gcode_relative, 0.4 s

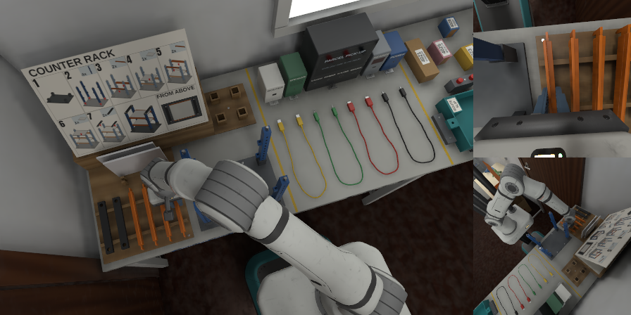R 468 352 835, -14 1 -99, 6 100 0, 14. Camera 206 235 1894, 30 -10 -95, -35 -94 -1

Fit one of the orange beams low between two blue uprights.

G91 G1 X0.3 Y0.0 Z4.9 A0.0 B0.0 C0.0 S0.0
